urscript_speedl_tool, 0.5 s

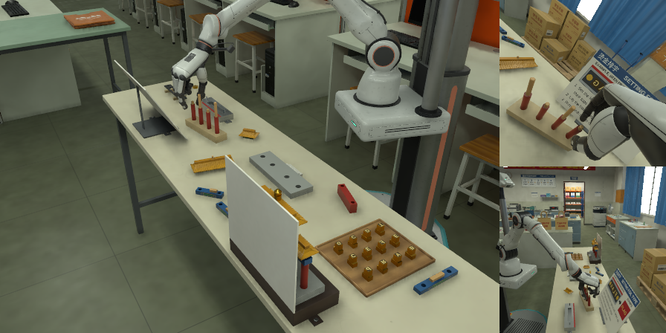R -232 685 1600, -3 100 -3, -77 -5 -64, 21, tips 22 36 177, 21 96 178, 9 62 106, -14 57 94, -30 55 85. Base. Camera 781, -1 52 86, 100 2 0

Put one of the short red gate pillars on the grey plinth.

speedl(in_tool([0.000, -0.001, 0.023, 0.00, 0.00, 0.00]), a=5)
rq_move(215)
set_thumb([0.000, 0.000, 0.000])
set_index([0.000, 0.000, 0.000])
set_middle([0.000, 0.000, 0.000])
set_ring([0.000, 0.000, 0.000])
set_little([0.000, 0.000, 0.000])
set_base([0.000, 0.000, 0.000])
